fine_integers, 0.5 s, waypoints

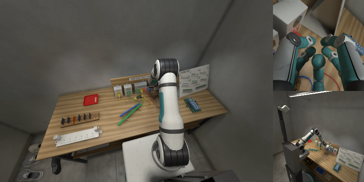R 630 -316 154, 18 -84 -51, -94 0 -35, 23, tips 0 -22 146, 19 -6 146, 9 11 146, 12 -17 93, -13 -4 147. Base. Head -14 49. Camera 19 168 878, 64 -16 -75, -24 -97 0
62969,-31620,15371,15156,-18514,12209,2264,0,-2244,14649,1918,-585,14641,871,1138,14627,1247,-1712,9308,-1320,-410,14681,0,0,0,-2432,8502

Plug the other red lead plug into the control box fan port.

63835,-41825,15661,11132,-18468,11620,2236,0,-2267,14619,1927,-582,14637,861,1132,14628,1241,-1710,9334,-1314,-399,14683,13,2,1,-2415,8502
